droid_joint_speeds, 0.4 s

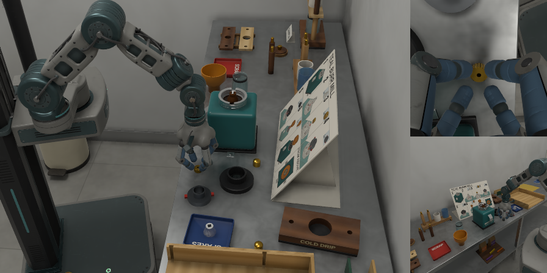R joints 100 -87 39 101 0 39 -125, 429 -249 36, 1 0 -100, -38 92 0, 28, tips 0 -24 156, 23 0 157, 0 23 156, -24 0 156. Torso joints 584. Base. Camera 288 -1358 1057, 11 76 -64, 98 -17 -3

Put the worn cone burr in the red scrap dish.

[-0.16, 0.10, -0.53, -0.07, 0.00, 0.59, 0.46, 0.78, 0.000, -0.008, 0.003, 0.006, 0.000, 0.003, 0.000, 0.009, 0.003, -0.008, 0.000, 0.003, 0.000, 0.000, 0.000, 0.000]
